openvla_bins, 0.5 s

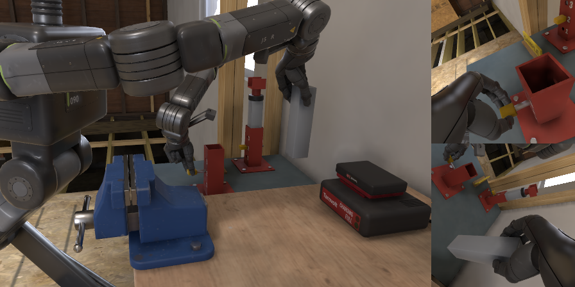R 198 -100 801, 46 79 42, -37 -26 89, 36, tips 15 31 124, 21 82 125, 4 81 125, -12 79 122, -27 78 109. L -75 78 1052, 25 90 36, 29 28 -91, 17, tips 15 -30 124, 23 -61 125, 6 -62 125, -10 -43 56, -22 -42 51. Base. Camera 501, 2 -95 -32

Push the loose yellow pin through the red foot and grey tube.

128 128 128 128 128 128 55 128 128 128 128 128 128 128 128 128 128 128 128 128 128 128 137 127 131 128 128 128 5 127 128 129 128 128 128 128 128 128 128 128 128 128 128 128 128 128 128
